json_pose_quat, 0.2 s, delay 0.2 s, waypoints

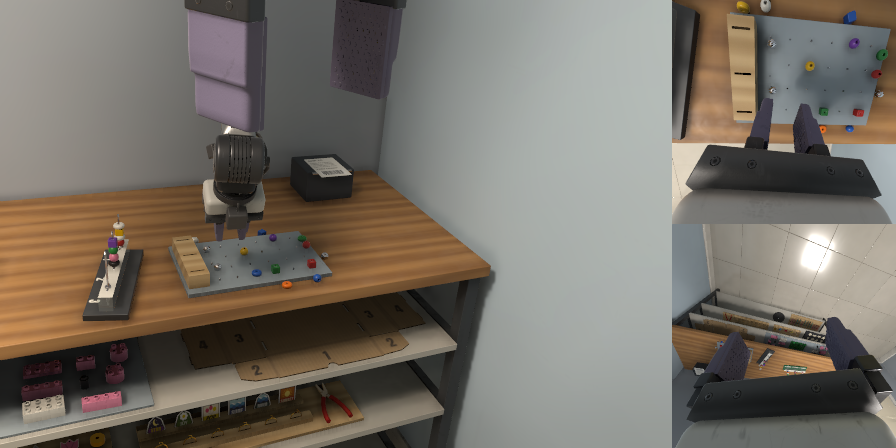R 632 -125 528, 0 0 -100, 0 -100 0, 94. L 114 311 105, -37 25 -90, 56 83 0, 28. Base. Camera 855 -385 610, -54 73 -43, 78 62 8
{"right": {"position": [0.632, -0.125, 0.528], "rotation": [0.000, 1.000, 0.000, 0.000], "gripper": 0.094}, "left": {"position": [0.114, 0.311, 0.105], "rotation": [0.217, -0.285, -0.931, -0.065], "gripper": 0.028}, "base": [0.000, 0.000, 0.000]}

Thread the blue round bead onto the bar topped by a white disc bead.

{"left": {"position": [0.180, 0.379, 0.087], "rotation": [0.323, -0.246, -0.910, -0.087]}, "base": [0.000, 0.000, -0.001]}
